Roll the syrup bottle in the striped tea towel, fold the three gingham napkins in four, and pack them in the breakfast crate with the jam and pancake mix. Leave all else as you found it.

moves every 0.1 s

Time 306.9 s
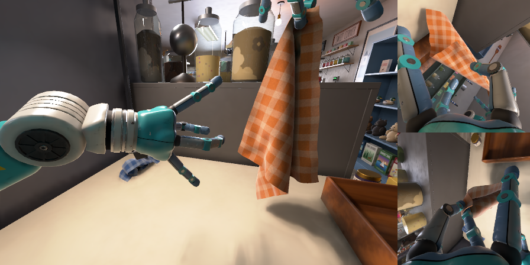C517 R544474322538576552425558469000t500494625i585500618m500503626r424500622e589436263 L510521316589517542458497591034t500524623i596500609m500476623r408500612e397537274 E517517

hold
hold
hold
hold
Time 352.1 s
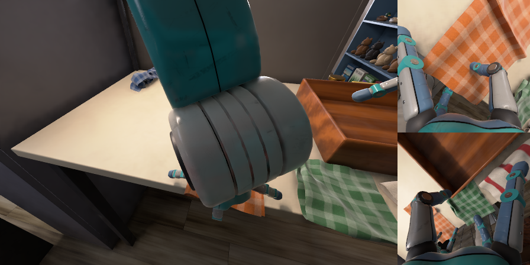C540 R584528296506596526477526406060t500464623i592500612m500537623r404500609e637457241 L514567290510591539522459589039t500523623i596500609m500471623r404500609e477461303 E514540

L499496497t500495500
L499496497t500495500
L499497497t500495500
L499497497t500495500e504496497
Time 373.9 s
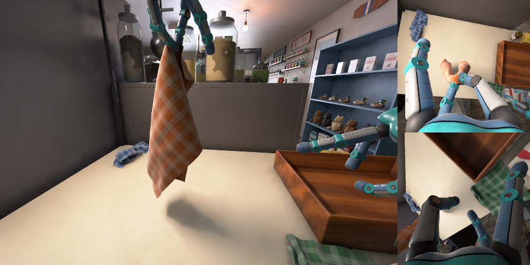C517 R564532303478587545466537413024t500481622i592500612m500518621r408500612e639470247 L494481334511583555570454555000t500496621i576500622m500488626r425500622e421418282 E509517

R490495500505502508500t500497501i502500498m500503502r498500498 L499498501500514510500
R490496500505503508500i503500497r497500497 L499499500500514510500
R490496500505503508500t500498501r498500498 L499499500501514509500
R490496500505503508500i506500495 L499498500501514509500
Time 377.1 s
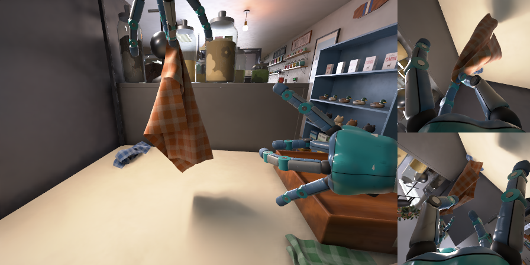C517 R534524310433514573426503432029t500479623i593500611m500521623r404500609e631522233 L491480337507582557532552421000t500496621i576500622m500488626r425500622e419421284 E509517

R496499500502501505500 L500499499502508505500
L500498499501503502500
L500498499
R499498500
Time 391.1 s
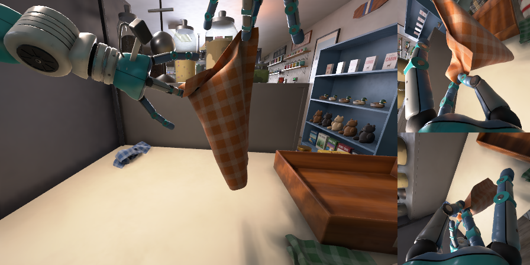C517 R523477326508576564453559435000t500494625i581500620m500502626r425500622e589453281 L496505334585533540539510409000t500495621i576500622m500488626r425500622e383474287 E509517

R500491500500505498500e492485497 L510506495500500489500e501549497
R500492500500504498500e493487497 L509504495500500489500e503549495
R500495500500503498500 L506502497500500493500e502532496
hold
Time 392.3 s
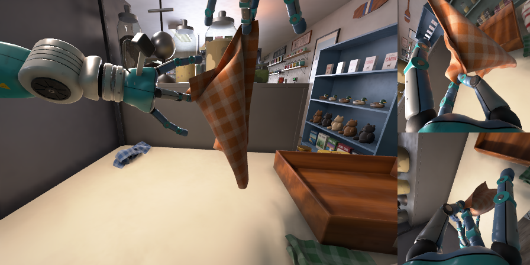C517 R524475327514576563451561438000t500494625i581500620m500502626r425500622e586448280 L500507332589521540540503408000t500495621i576500622m500488626r425500622e384492286 E509517

hold
hold
hold
hold
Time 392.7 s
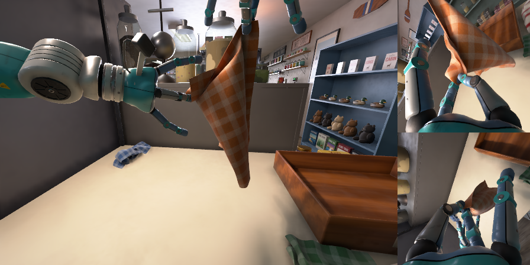C517 R524475327514576563451561438000t500494625i581500620m500502626r425500622e586448280 L500507332589521540540504408000t500495621i576500622m500488626r425500622e384492286 E509517

hold
hold
hold
hold
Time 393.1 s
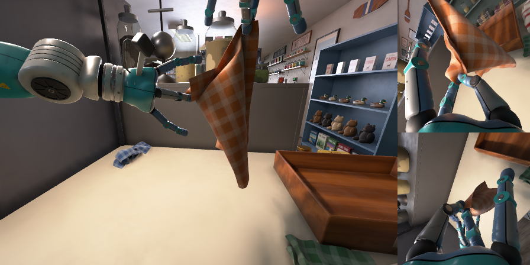C517 R524475327514576563451561438000t500494625i581500620m500502626r425500622e586448280 L500507332589521540540504408000t500495621i576500622m500488626r425500622e384492286 E509517

hold
hold
Lt500494495i502500499m500523485r498500499
L499499498t500508500i510500495m500510492r490500495
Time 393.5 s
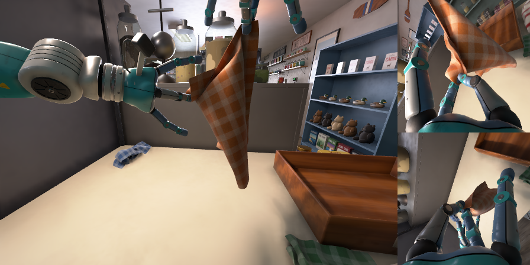C517 R524475327514576563451561438000t500494625i581500620m500502626r425500622e586448280 L500507332589521540540504408000t500495621i576500622m500488626r425500622e384492286 E509517

Lt500521503i516500490m500494497r487500493
Lt500528503i515500490m500488498r484500490
Lt500527502i511500492m500485499r487500491
Lt500514500i507500494m500490500r490500493
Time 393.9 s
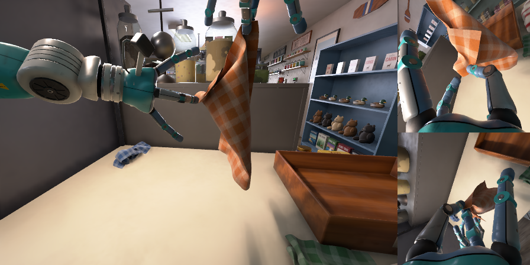C517 R524474327514576563451561438000t500494625i581500620m500502626r425500622e586448280 L500507332589521540540504408026t500520623i591500612m500480623r409500613e384492286 E509517

Lt500504500m500496500
Li503500498
hold
L499499499t500499500e499506498
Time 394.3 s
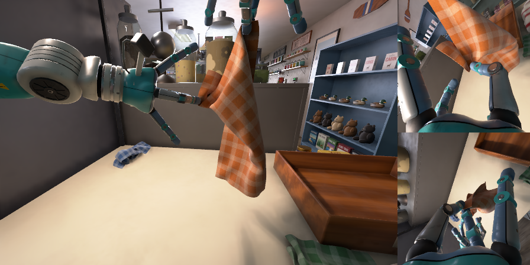C517 R524474327514576563451561438000t500494625i581500620m500502626r425500622e586448280 L500507332589521540540504408035t500524623i597500608m500476623r404500608e384492286 E509517

hold
L499499498
L499498498
L498499498
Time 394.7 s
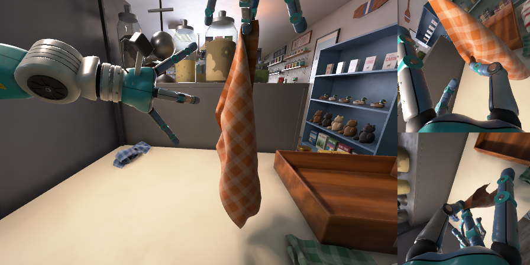C517 R524474327514576563451561438000t500494625i581500620m500502626r425500622e586448280 L499507332589521540540504408034t500524623i596500609m500476623r404500608e383493285 E509517

hold
hold
hold
hold
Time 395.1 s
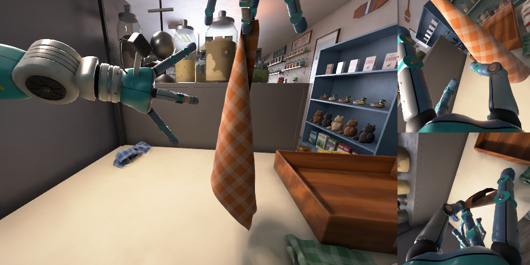C517 R524474327514576563451561438000t500494625i581500620m500502626r425500622e586448280 L499507332589521540540504408034t500524623i596500609m500476623r404500608e383493285 E509517

L495504498500501499500
L491510497500503498500
L488516497500504497500
L487518497500505497500
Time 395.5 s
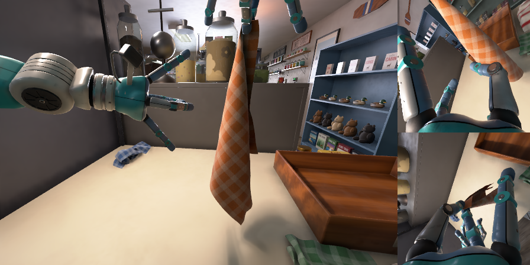C517 R524474327514576563451561438000t500494625i581500620m500502626r425500622e586448280 L496512331591518537537502407034t500524623i596500609m500476623r404500609e381493283 E509517

L485520496500506497500
L485519497500506497500
L487516497499505497500
L490512497500504498500
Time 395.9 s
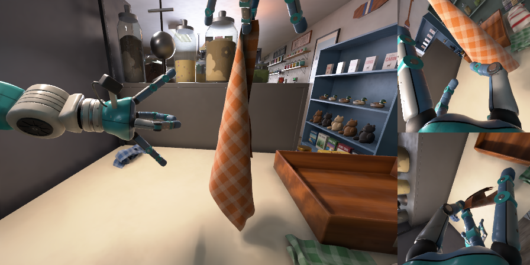C517 R524474327514576563451561438000t500494625i581500620m500502626r425500622e586448280 L490520330595515529529500404034t500524623i596500609m500476623r404500609e378490281 E509517

L494507498
hold
hold
hold
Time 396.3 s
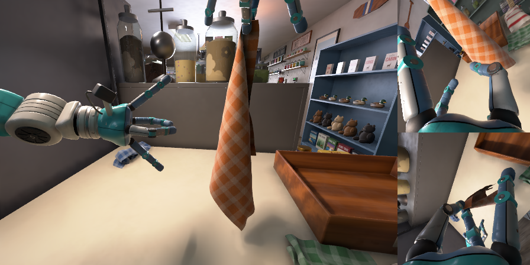C517 R524474327514576563451561438000t500494625i582500620m500502626r425500622e586448280 L489522329595514527527500404034t500524623i596500609m500476623r404500609e378489281 E509517

hold
hold
hold
hold
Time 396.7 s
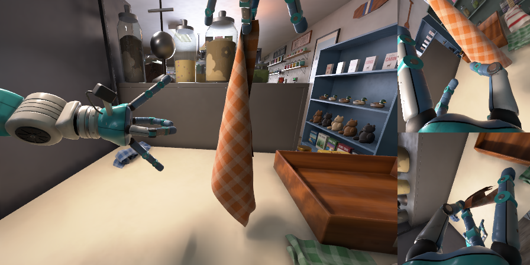C517 R524474327514576563451561438000t500494625i582500620m500502626r425500622e586448280 L489522329595514527527500404034t500524623i596500609m500476623r404500609e378489281 E509517

hold
hold
hold
hold
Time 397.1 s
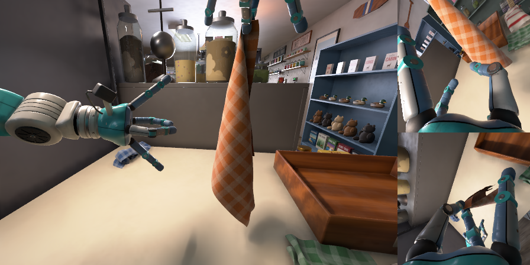C517 R524474327514576563451561438000t500494625i582500620m500502626r425500622e586448280 L489522329595514527527500404034t500524623i596500609m500476623r404500609e378489281 E509517

hold
hold
hold
hold
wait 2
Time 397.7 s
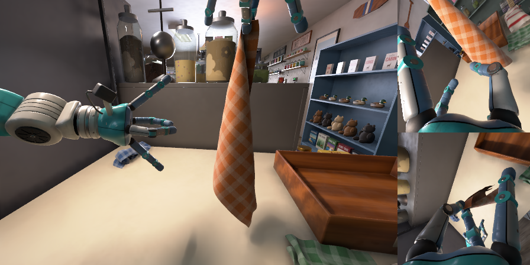C517 R524474327514576563451561438000t500494625i582500619m500502626r425500622e586448280 L489522329595514527527500404034t500524623i596500609m500476623r404500609e378489281 E509517

hold
hold
hold
hold
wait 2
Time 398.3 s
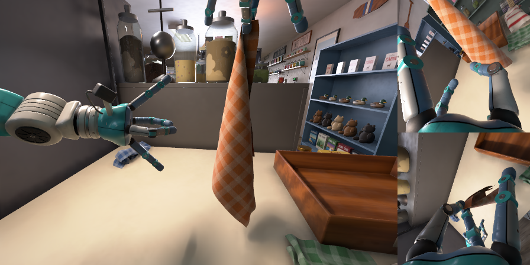C517 R524474327514576563451561438000t500494625i582500619m500502626r425500622e586448280 L489522329595514527527500404034t500524623i596500609m500476623r404500609e378489281 E509517

hold
hold
hold
hold
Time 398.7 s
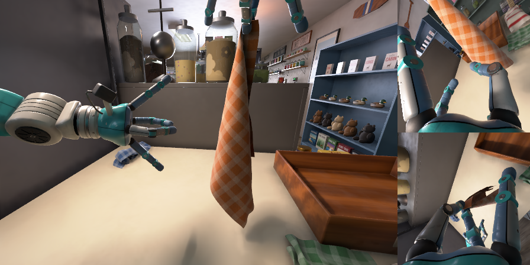C517 R524474327514576563451561438000t500494625i582500619m500502626r425500622e586448280 L489522329595514527527500404034t500524623i596500609m500476623r404500609e378489281 E509517

hold
hold
hold
R500498498500499500500
R500498497502495498500e504494497 L500499499500501500500
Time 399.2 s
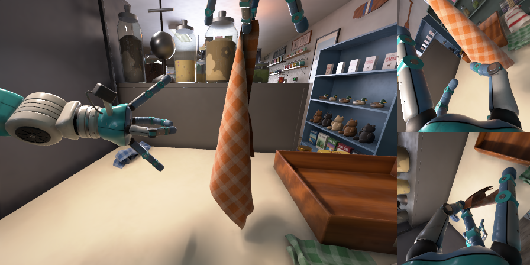C517 R524474327514576563451561437000t500494625i583500619m500502626r425500622e586448280 L489522329595514527527500404034t500524623i596500609m500476623r404500609e378489281 E509517

R499499496503491495500e508487493 L500500499500502500500
R499498495504488494500e508489494 L500499499500502499500
R499498495503487494500 L499500499500503499500
R500499496503488494500 L499500499500503500500
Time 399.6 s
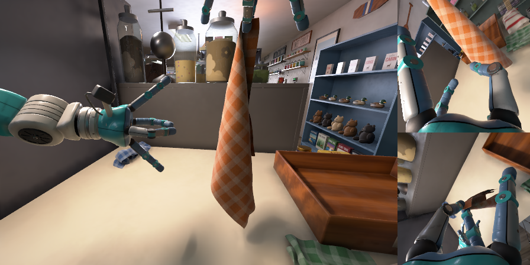C517 R523474325509572569467567434000t500494625i583500619m500502626r425500622e590444278 L489523329596513524524500403034t500524623i596500609m500476623r404500609e379488282 E509517

R500499496504488494500 L500500499500503500500
R499498495504488494500 L500500499
R499498495504488494500 L500500499500502500500e504493505
R499499495503488494500 L499500499500503500500
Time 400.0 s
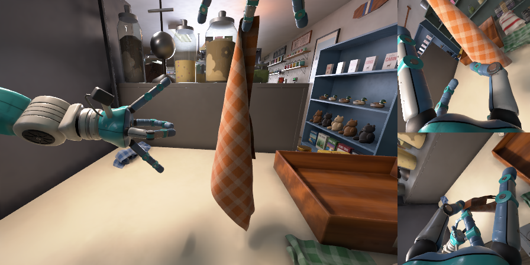C517 R523474324503567574485573434000t500494625i583500619m500502626r425500622e593444277 L489523329597513520521500402034t500524623i596500609m500476623r404500609e380485284 E509517

R500499496503488494500 L499499500501503500500
R500499496504488495500 L500500499500503499500
R500499496504488494500 L500500499500503499500
R499498496504488494500 L500500499500502500500
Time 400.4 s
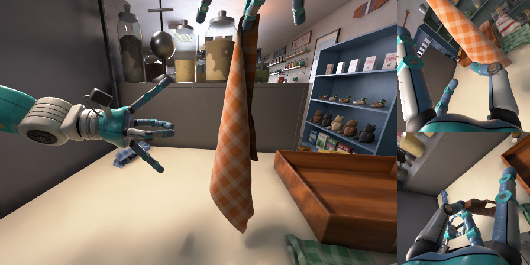C517 R523474323495563577503577437000t500494625i583500619m500502626r425500622e597444275 L488524329598512516516500401034t500524623i596500609m500476623r404500609e381483285 E509517

R499498496503488494500 L500500499500502500500
R500499496503488494500 L499500499500503500500
R500499496504488494500 L499500499500503500500
R500499496504489492500 L500500499500503500500e504494504
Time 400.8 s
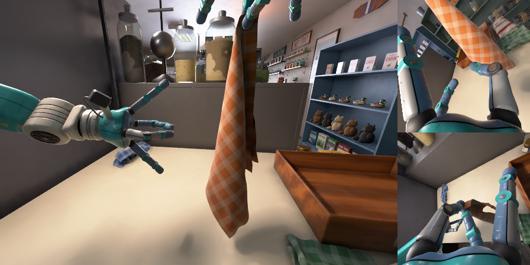C517 R522474322487560579521579443000t500494625i583500619m500502626r425500622e602445274 L488524329598513512512500401034t500524623i596500609m500476623r404500609e382482286 E509517

R499499496503491490500 L500500499501503499500e507494506
R499498496502491489500 L500500500501503499500e506497505
R498498496503491489500 L500500499500503500500
R499499496503491489500 L500501498500503500500
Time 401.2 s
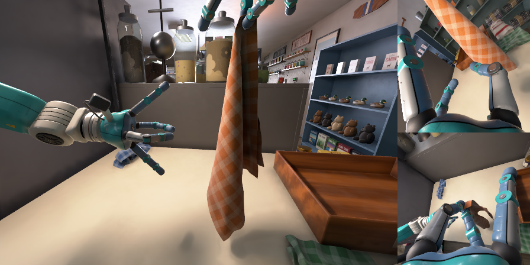C517 R522474320485559579541577451000t500494625i583500619m500502626r425500622e602443273 L488526329599512508508500400034t500524623i596500609m500476623r404500609e384480288 E509517

R499498496503491489500 L500500499500503500500
R499499496503491488500 L500500499500504500500
R499499496503491488500 L500500499500504499500e505496504
R499498497503491489500 L500501499500503499500e506497505
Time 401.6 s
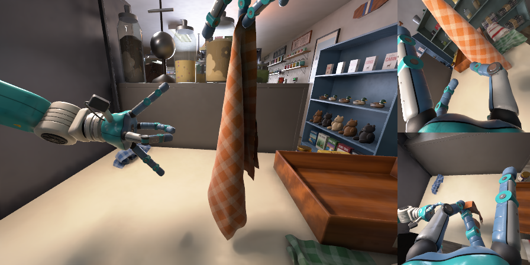C517 R521474319484558580560570461000t500494625i583500619m500502626r425500622e602441271 L488526328599511502502500400034t500524623i596500609m500476623r404500609e386479290 E509517

R500498497502491489500 L500500499500503500500e505496504
R500499497502491489500 L500500499500503500500e507497505
R499498496503491489500 L500499499500503500500e506498504
R499499497503491489500 L500501498500503500500
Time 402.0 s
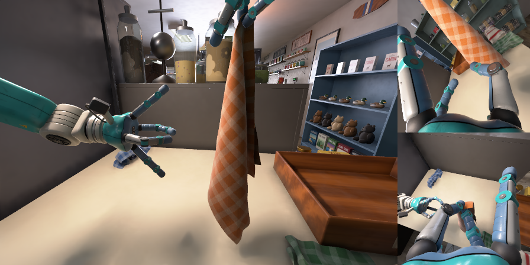C517 R521475318483557580575560473000t500494625i583500619m500502626r425500622e602439271 L488527328599511498498500400034t500524623i596500609m500476623r404500609e389479291 E509517

R500499497503491489500 L500501499500503499500
R500498498503491488500 L500500499500503499500
R500498498502492488500 L500500499500503500500e504497503
R499499498502492489500 L500500498501503500500e507494505
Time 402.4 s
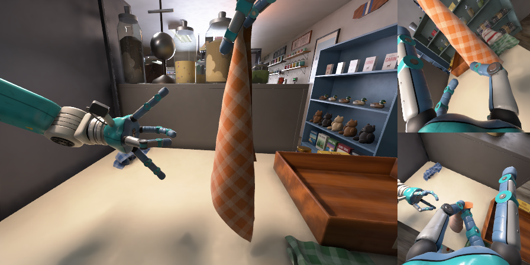C517 R521474318483557580587547485000t500494625i583500619m500502626r425500622e602437269 L488528328599510493493500400034t500524623i596500609m500476623r404500609e390478293 E509517

R500499497502492489500 Le506495504
R500497498503492489500 L500499499500502499500
R499499497503492488500 L499501498
R499499498502491488500 L499502499500502500500
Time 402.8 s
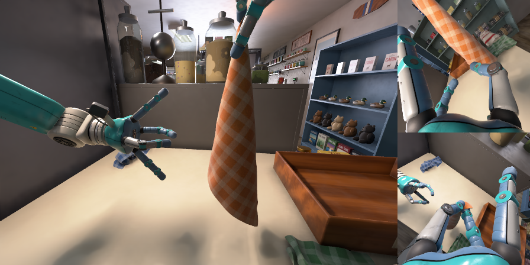C517 R521474317483557581595532498000t500494625i583500619m500502626r425500622e602435268 L488529328599509490490500400034t500524623i596500609m500476623r404500609e392478294 E509517

R500499498502491488500 L500501499500503500500
R501498498503492489500 L501500498500503500500
R500498498503492489500 L501500498500502500500
R499498498502492489500 L499500499500502499500
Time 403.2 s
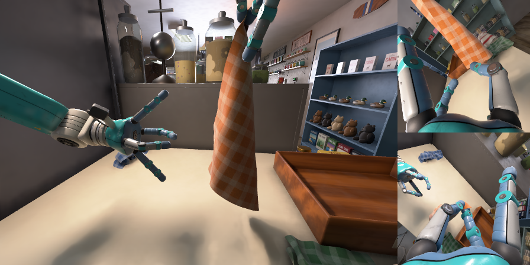C517 R521474317482557580598515511000t500494625i583500619m500502626r425500622e602433267 L488530327599509487487500401034t500524623i596500609m500476623r404500609e394478295 E509517

R499499498502492488500e495484489 L499500499500503499500e505499503
R499499499503492488500e487464477 L500500498e507497504
R500498498502492490500e481454469 L500499498500502500500e506496503
R500497498501495494500e487469477
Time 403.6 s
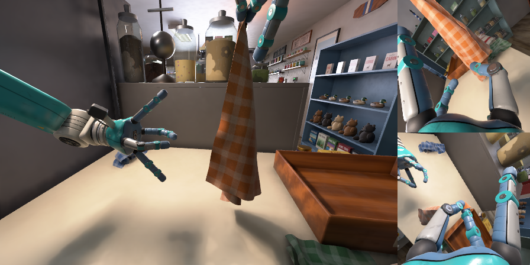C517 R521474317482557580597498523000t500494625i583500619m500502626r425500622e597420259 L488529327598508483483500401034t500524623i596500609m500476623r404500609e396477296 E509517

R501498498
L501500500
hold
hold
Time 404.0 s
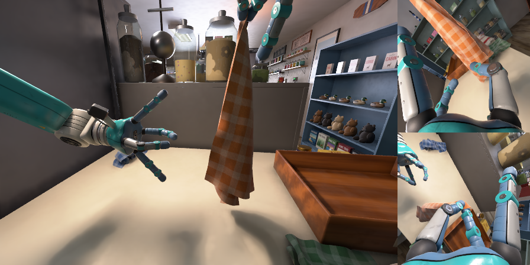C517 R521474317482557580597496524000t500494625i583500619m500502626r425500622e596417256 L488529327598509483483500402034t500524623i596500609m500476623r404500609e396477296 E509517

hold
R499498498
hold
hold
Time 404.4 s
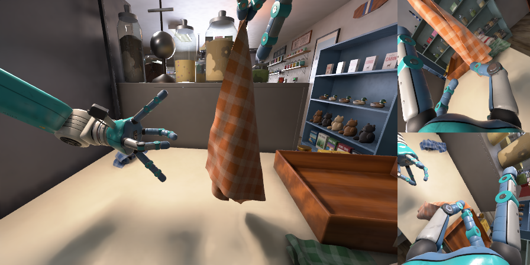C517 R521474316482557580597496524000t500494625i583500619m500502626r425500622e596417256 L488529327598509483483500401034t500524623i596500609m500476623r404500609e396477296 E509517

hold
hold
hold
hold
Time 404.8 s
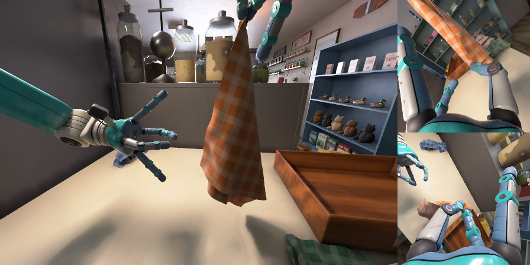C517 R521474316482557580597496524000t500494625i583500619m500502626r425500622e596417256 L488529327598509483483500401034t500524623i596500609m500476623r404500609e396477296 E509517

hold
hold
hold
hold
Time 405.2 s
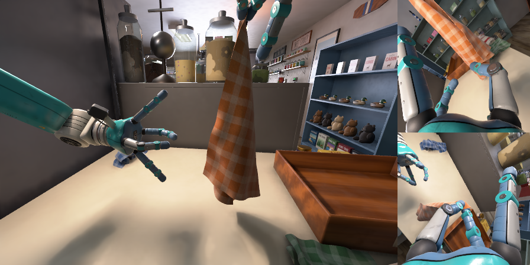C517 R521474316482557580597496524000t500494625i583500619m500502626r425500622e596417256 L488529327598509483483500401034t500524623i596500609m500476623r404500609e396477296 E509517

hold
hold
hold
hold
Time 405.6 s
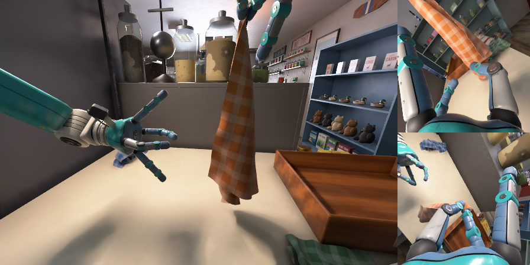C517 R521474316482557580597496524000t500494625i583500619m500502626r425500622e596417256 L488529327598509483483500401034t500524623i596500609m500476623r404500609e396477296 E509517

hold
hold
hold
hold
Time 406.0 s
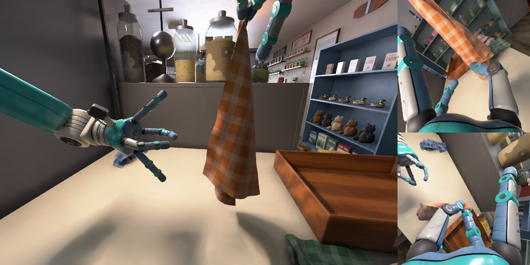C517 R521474316482557580597496524000t500494625i583500619m500502626r425500622e596417256 L488529327598509483483500401034t500524623i596500609m500476623r404500609e396477296 E509517

hold
hold
hold
hold
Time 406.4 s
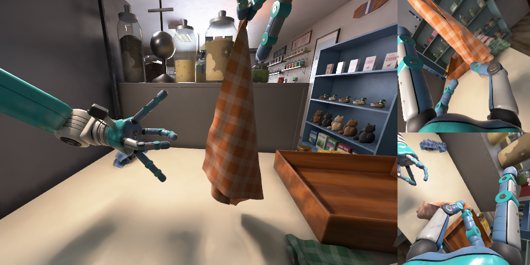C517 R521474316482557580597496524000t500494625i583500619m500502626r425500622e596417256 L488529327598509483483500401034t500524623i596500609m500476623r404500609e396477296 E509517

hold
hold
hold
hold
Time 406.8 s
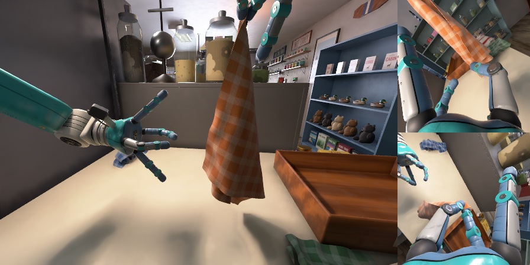C517 R521474316482557580597496524000t500494625i583500619m500502626r425500622e596417256 L488529327598509483483500401034t500524623i596500609m500476623r404500609e396477296 E509517

hold
hold
hold
hold
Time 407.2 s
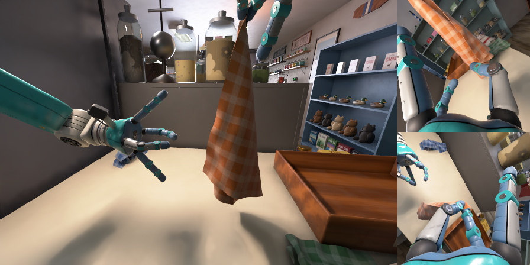C517 R521474316482557580597496524000t500494625i583500619m500502626r425500622e596417256 L488529327598509483483500401034t500524623i596500609m500476623r404500609e396477296 E509517

hold
hold
hold
hold
